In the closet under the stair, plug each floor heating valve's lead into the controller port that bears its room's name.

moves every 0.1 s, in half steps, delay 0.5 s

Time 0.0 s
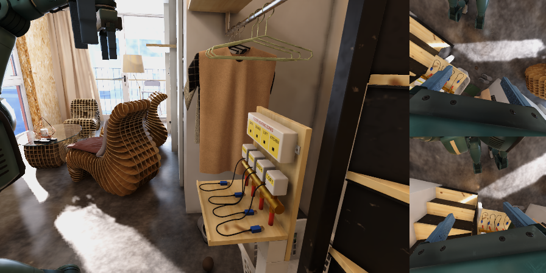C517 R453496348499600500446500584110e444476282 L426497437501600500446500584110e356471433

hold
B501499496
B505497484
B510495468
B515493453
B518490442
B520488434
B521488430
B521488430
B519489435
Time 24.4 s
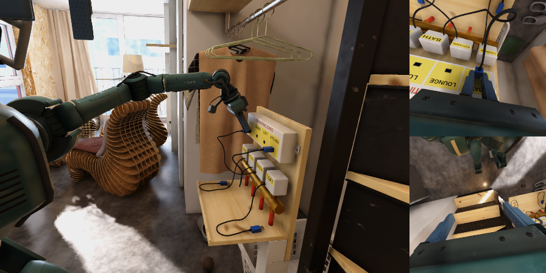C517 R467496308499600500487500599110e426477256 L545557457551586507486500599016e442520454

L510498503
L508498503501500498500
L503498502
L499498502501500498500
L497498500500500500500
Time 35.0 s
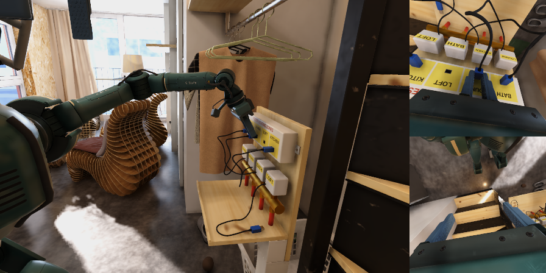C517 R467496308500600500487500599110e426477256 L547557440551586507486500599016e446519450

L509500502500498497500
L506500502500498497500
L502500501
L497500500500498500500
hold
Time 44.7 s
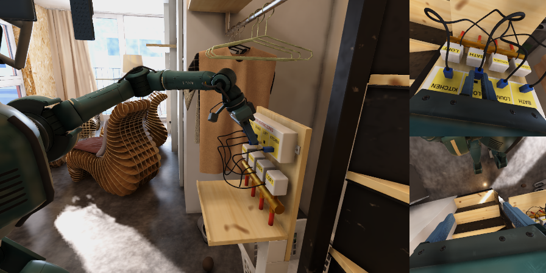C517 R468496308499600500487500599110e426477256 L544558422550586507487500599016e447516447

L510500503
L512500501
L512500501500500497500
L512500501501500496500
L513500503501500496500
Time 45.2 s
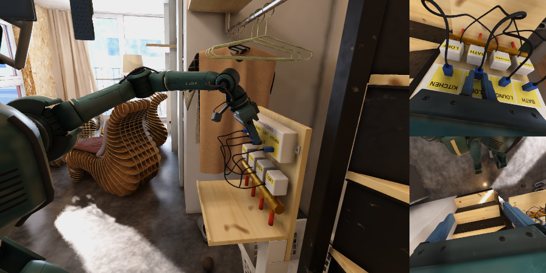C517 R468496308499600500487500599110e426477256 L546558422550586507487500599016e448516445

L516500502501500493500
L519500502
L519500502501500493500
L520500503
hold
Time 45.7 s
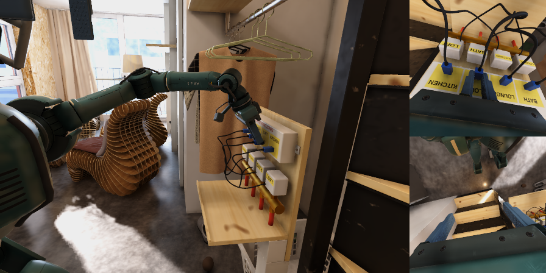C517 R467496308500600500487500599110e426477256 L548558423550586507487500599016e450517444

hold
L516500502501500493500
L512500501501500496500
L507500501500500497500
L504500501498500499500
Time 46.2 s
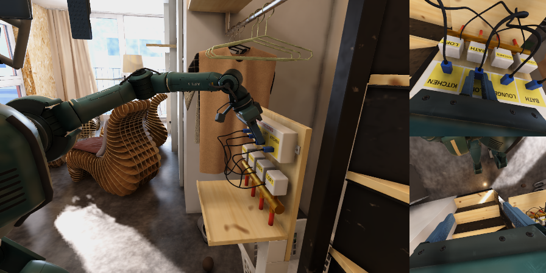C517 R467496308500600500487500599110e426477256 L549558423551586507487500599016e451518443

L500500500500500500500
L496500499
hold
hold
hold
L500498500500500500500
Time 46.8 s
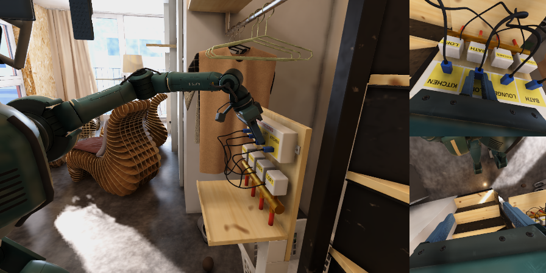C517 R467496308499600500487500599110e426477256 L549558423550586506487500599016e451517443

hold
hold
hold
L497500500500500500511
hold
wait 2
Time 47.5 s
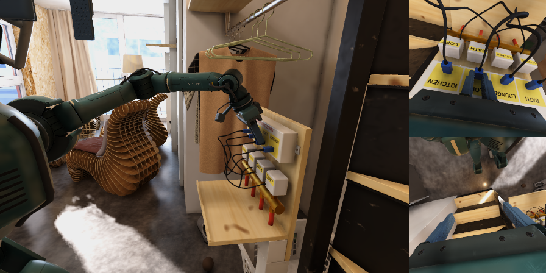C517 R468496308499600500487500599110e426477256 L549558423551586507487500599016e450517443

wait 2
L484484498499500502500
L464470494
L444466494
L430474498500498500540
L419480500499498502540
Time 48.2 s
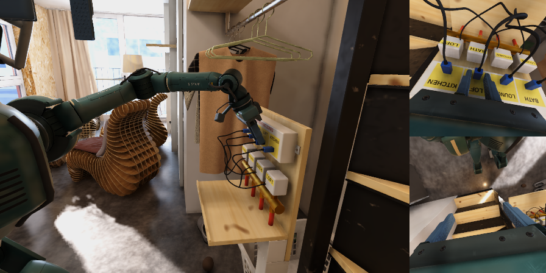C517 R467496308499600500487500599110e426477256 L549558423551586507487500599027e450517444

L411486496500500503540
L410488495500502503540
L413488498499500502540e439494539
L423490498499500502540e447496532
L436492498500500500540e457500525
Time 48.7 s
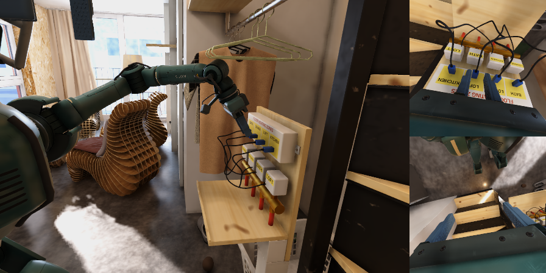C517 R468496308499600500487500599110e426477256 L536551422551586507486500599033e442513450

L453494498500500500537
L467496500
L483498499
L493500499500500503500
L500500500
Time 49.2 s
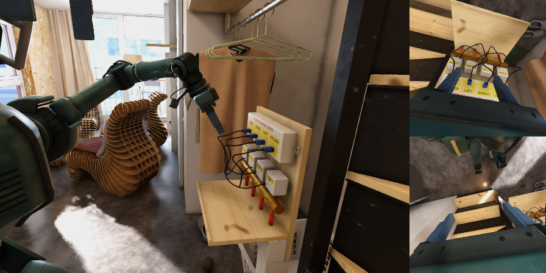C517 R467496308499600500487500599110e426477256 L513547421551586506487500599078e427512461

hold
hold
hold
hold
hold
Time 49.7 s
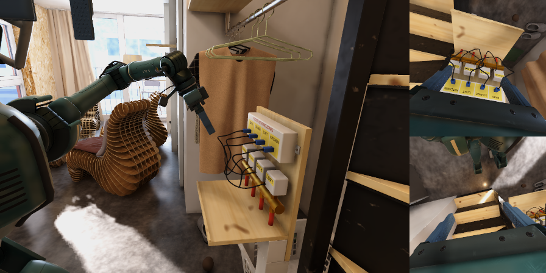C517 R468496308499600500487500599110e426477256 L507547421550586507487500599110e422512465

hold
hold
hold
hold
hold
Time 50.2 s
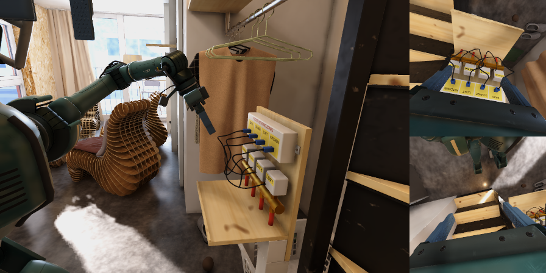C517 R467496308499600500487500599110e426477256 L507546421550586507487500599110e422512464

hold
hold
hold
hold
hold
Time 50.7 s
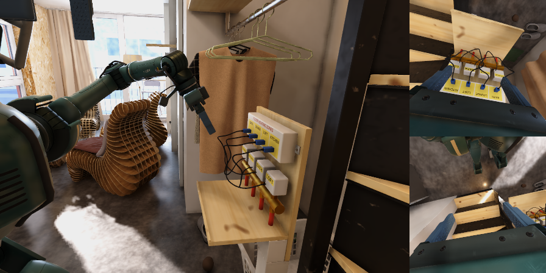C517 R467496308499600500487500599110e426477256 L507547421550586507487500599110e422512464

done
